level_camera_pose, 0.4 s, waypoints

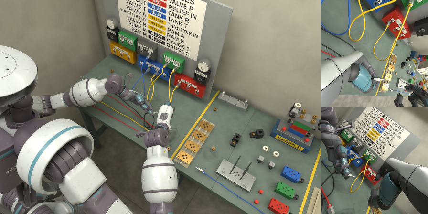R 63 1073 731, 28 85 45, 19 -51 84, 19, tips 25 31 133, 25 85 136, 9 54 93. L -33 1125 796, 66 17 -73, -33 -81 -48, 1, tips 21 -43 153, 24 -73 155, 9 -55 79. Base. Camera 2067, 1 80 59, 100 -2 0
R516768433528585545519449584019t500500500i500500500m500500500 L492781449566517427467419452001t500500500i500500500m500500500 B500500500

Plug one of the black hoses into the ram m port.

R525775421524590536550457575019 L497750450586525455495417445000t502477492i504523491
